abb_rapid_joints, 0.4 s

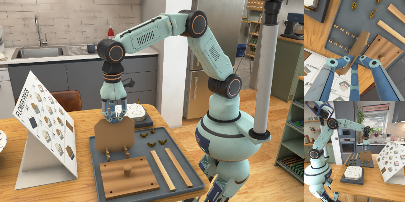R joints -17 27 74 -2 73 -72, 534 164 1102, -1 0 -100, 0 100 0, 2, tips 0 -11 147, 6 5 146, -6 5 146. Torso joints 287. Base. Camera 654 996 1545, -28 -87 -40, -96 29 2
MoveAbsJ [-17.3,27.2,73.8,-2.0,72.7,-72.3], vmax, fine, tool0;
g_MoveTo 2.0;
Set_thumb [0.0,-10.9,146.9];
Set_index [6.4,4.9,146.2];
Set_middle [-6.5,4.8,146.4];
Set_torso [287.1];
Set_base [0.0,0.0,0.0];

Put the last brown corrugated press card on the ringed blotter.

MoveAbsJ [-18.3,26.4,70.3,-4.9,77.7,-70.8], vmax, fine, tool0;
g_MoveTo 0.0;
Set_thumb [0.0,1.0,141.0];
Set_index [-6.3,-3.9,138.4];
Set_middle [6.0,-4.0,138.0];
Set_base [-0.2,-0.1,0.0];
